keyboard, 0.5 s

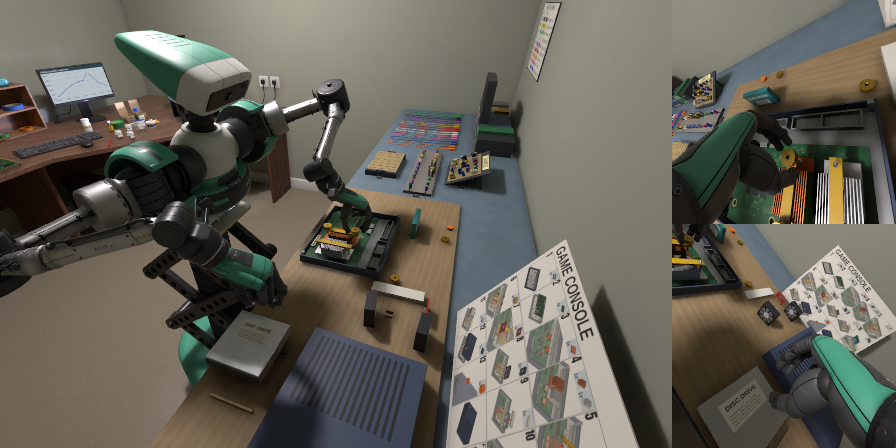R -154 481 457, 0 100 0, 100 0 8, 32, tips 15 23 125, 23 71 126, 6 70 126, -10 40 66, -22 39 60. L 53 564 822, 0 100 -2, -97 0 -23, 31, tips 15 -24 124, 24 -70 126, 6 -70 125, -10 -40 66, -21 -39 60. Base. Camera 644, -1 55 83, 100 1 0

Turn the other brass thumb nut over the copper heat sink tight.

R> x1 L> s1 q41 x28 thumb 0 -3 0 index -1 12 0 middle 0 12 0
